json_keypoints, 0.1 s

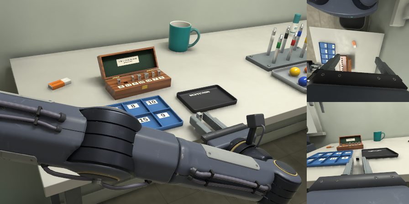R 632 -229 22, 0 100 -2, 100 0 0, 26. L 357 123 305, 0 0 -100, 0 100 0, 110. Camera 253 -670 416, 42 74 -53, 89 -46 5
{"right": {"points": [631.6, -349.3, 24.6, 608.8, -229.3, 22.1, 654.8, -229.4, 22.0]}, "left": {"points": [357.0, 123.3, 425.1, 356.8, 188.5, 305.2, 356.8, 58.5, 305.0]}}

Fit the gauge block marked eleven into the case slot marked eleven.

{"right": {"points": [631.9, -347.3, 47.9, 609.2, -229.1, 26.8, 655.1, -229.2, 26.7]}, "left": {"points": [356.6, 123.2, 425.2, 356.5, 188.3, 305.3, 356.5, 58.3, 305.2]}}
